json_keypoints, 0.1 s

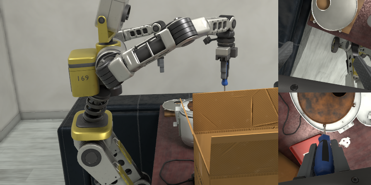R 500 -90 324, -2 0 -100, 51 86 -1, 24. L 287 391 241, 0 0 -100, 0 -100 0, 110. Base. Camera 97 -1621 817, 3 94 -33, 100 -6 -7
{"right": {"points": [502.2, -90.4, 444.4, 488.3, -109.3, 324.6, 510.9, -71.6, 324.1]}, "left": {"points": [287.5, 390.5, 361.0, 287.6, 325.6, 241.0, 287.4, 455.6, 241.0]}, "base": [0.0, 0.0, 0.000]}

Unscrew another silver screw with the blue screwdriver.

{"right": {"points": [504.1, -89.5, 444.0, 491.9, -94.9, 324.3, 509.3, -85.0, 323.8]}, "left": {"points": [287.4, 390.6, 360.9, 287.5, 325.6, 240.9, 287.4, 455.6, 240.9]}}
